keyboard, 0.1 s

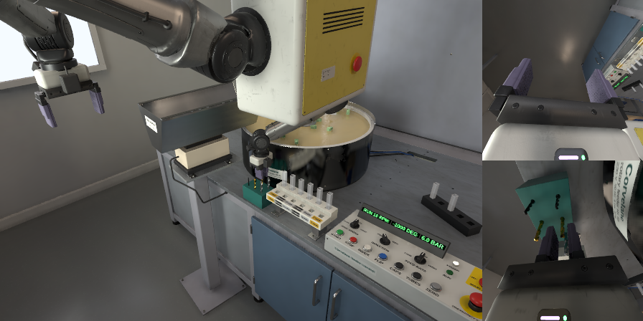R 52 731 1190, 0 100 0, 75 0 66, 19. L -390 224 668, 0 100 0, 72 0 69, 94. Base. Camera 858, -3 48 88, 100 6 0

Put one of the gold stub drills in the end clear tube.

R> x19
